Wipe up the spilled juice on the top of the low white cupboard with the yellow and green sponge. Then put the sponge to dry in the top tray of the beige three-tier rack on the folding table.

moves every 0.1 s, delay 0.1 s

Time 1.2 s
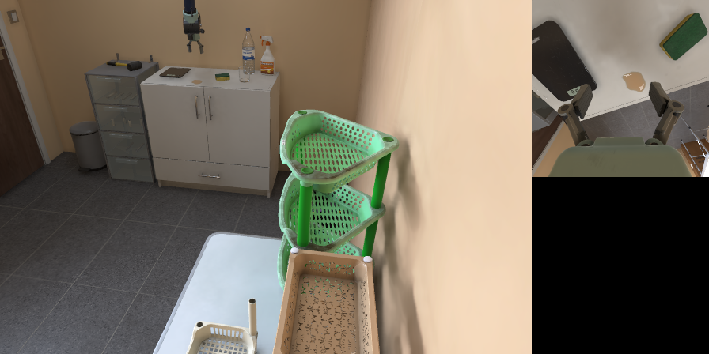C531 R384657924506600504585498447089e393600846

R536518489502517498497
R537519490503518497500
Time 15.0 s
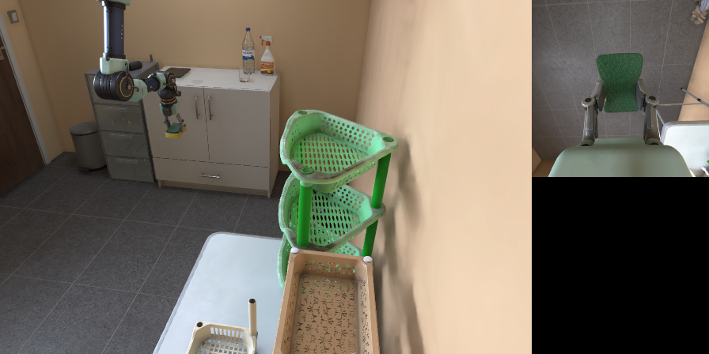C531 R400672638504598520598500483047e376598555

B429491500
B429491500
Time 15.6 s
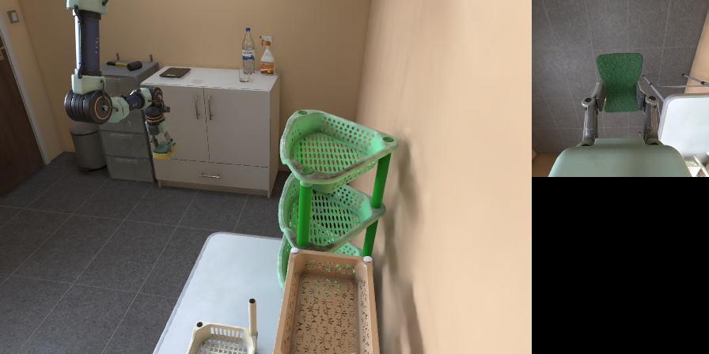C531 R398672591504598519598500483047e373598509

B438492500
B441493501
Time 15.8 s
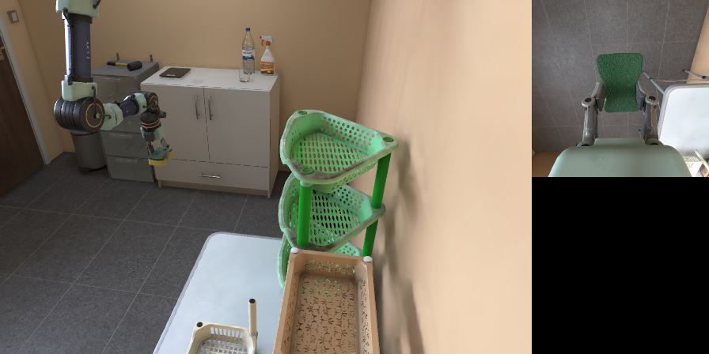C531 R397672577504598519598500483047e373598495

B444493501
B445493500
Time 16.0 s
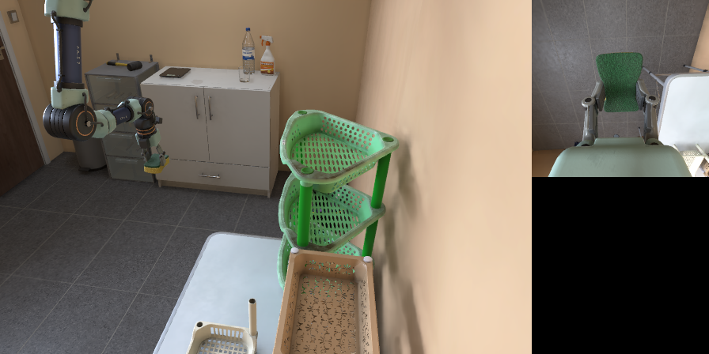C531 R397672564504598519599500483047e372598482

B447493500
B449494500
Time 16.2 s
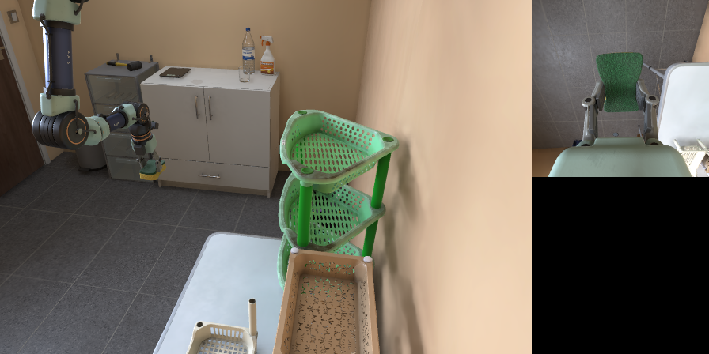C531 R396672552504598519599500483047e372598470

B453495500
B456495500
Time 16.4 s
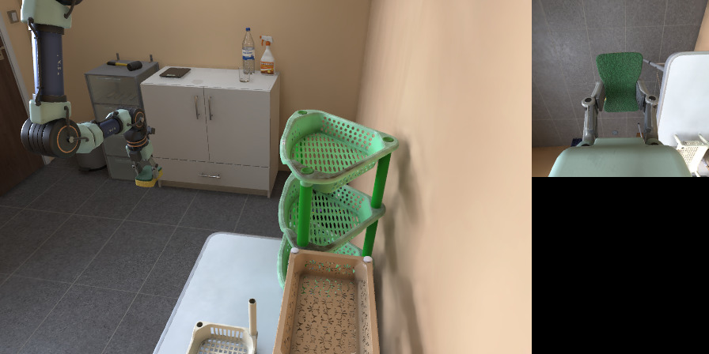C531 R395672541504598519599500483047e371598459

B459496500
B460498500
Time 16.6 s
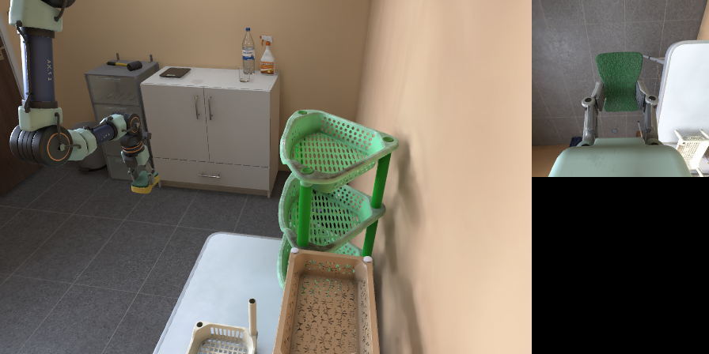C531 R395672532504598520599500483047e371598449

B464500500
B467500500
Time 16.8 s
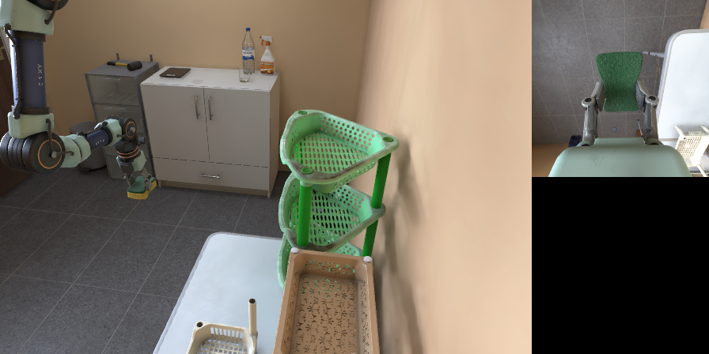C531 R394672523504598519599500483047e370598440

B470500500
B473500500
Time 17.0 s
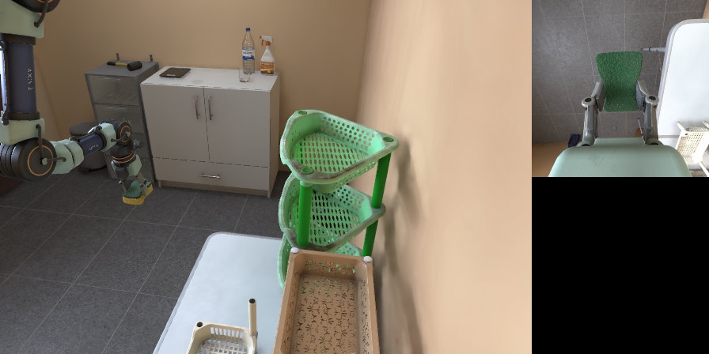C531 R393672515504598520599500483047e368598433

B477501500
B480501500
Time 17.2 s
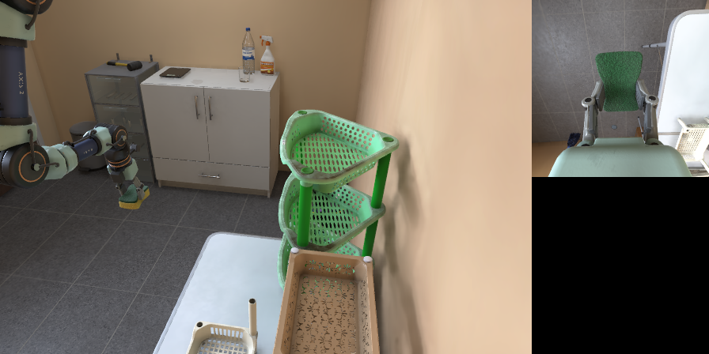C531 R392672510504598519599500483047e367598427

B483500500
B487500500
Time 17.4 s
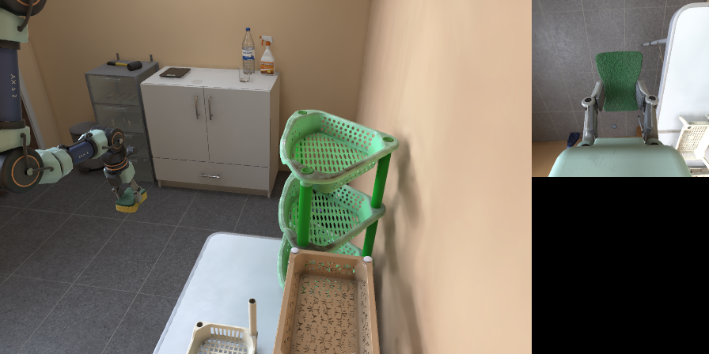C531 R390672505504598519599500483047e366598423

B490500500
B493500501
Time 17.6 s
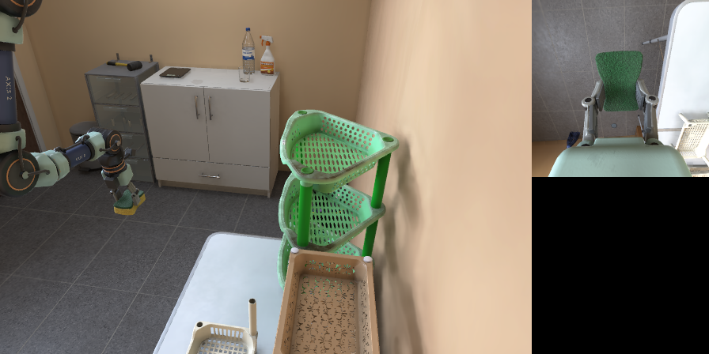C531 R390672502504598519599500483047e366598420

hold
hold
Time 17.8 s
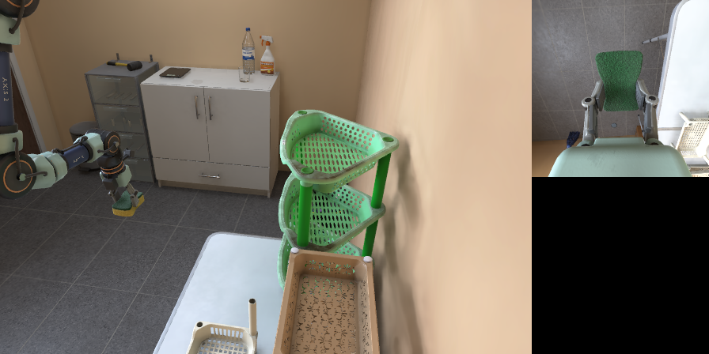C531 R390672500504598520599500483047e366598418

hold
hold
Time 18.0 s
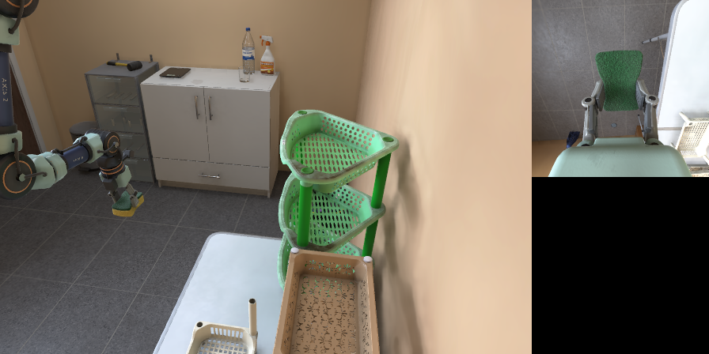C531 R390672501504598520599500483047e366598418

hold
R502499498500501500500
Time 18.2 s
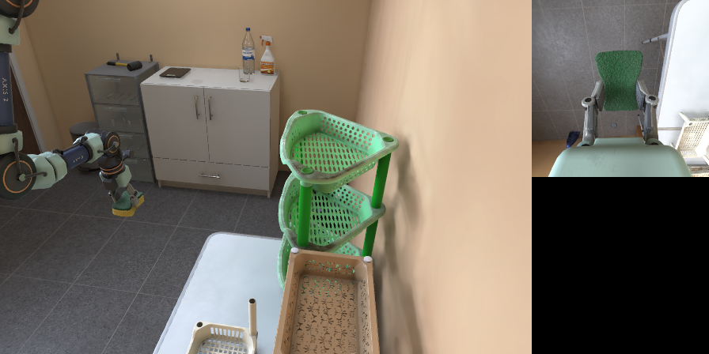C531 R390672501504598520599500483047e366598418

R505497494500502500500
R513493485500505500500
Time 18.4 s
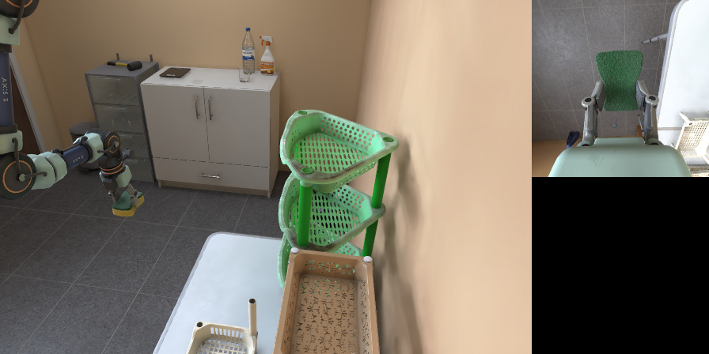C531 R390672500504598520598500482047e365598418

R522489475500508500500
R529486466500511500500
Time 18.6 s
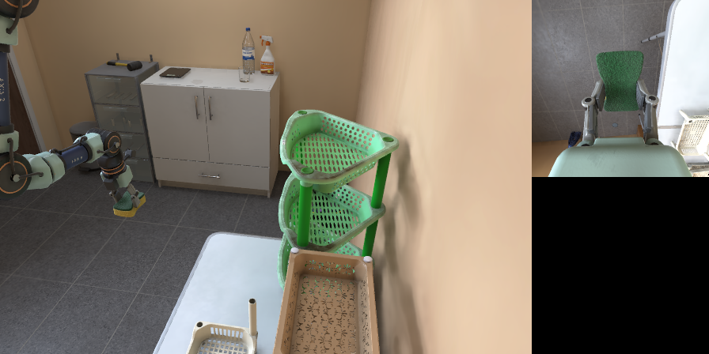C531 R393670498504598520598500479047e363597417

R533484462500513499500
R534483461499514499500
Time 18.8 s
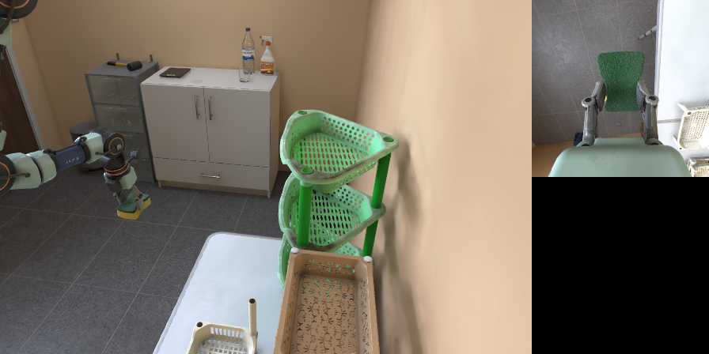C531 R399667490505598520596501472047e354595417

R535483460499514499500
R536483461499513499500
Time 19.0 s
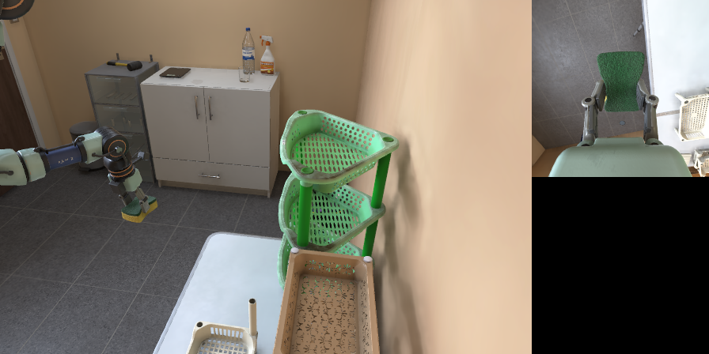C531 R406664482507598519593501462047e345594421

R535483460499513500500
R536483460499514500500
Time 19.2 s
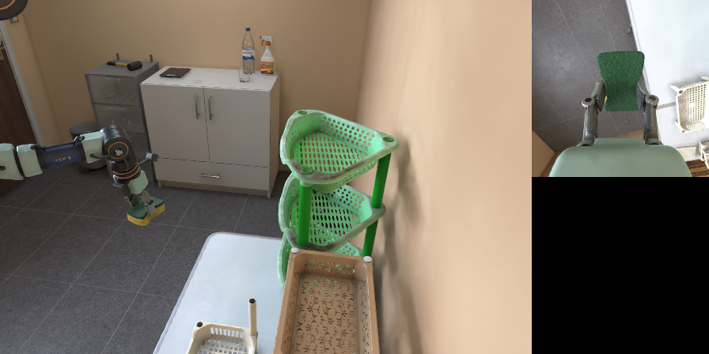C531 R413660474509598519589501454047e340594430

R536483460498514499500
R536483460498514499500
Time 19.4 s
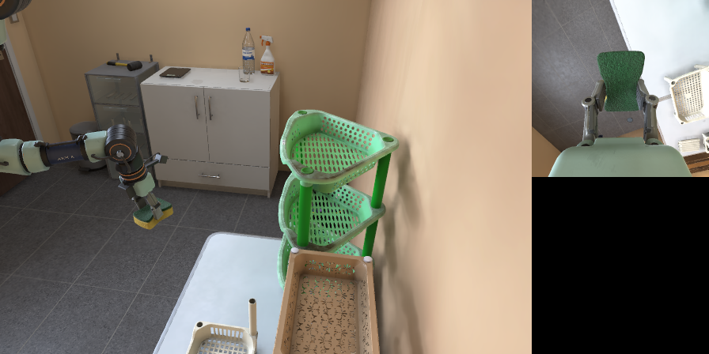C531 R421656465511598518583501445047e340596441

R537483460499514500500
R536484461499513500500
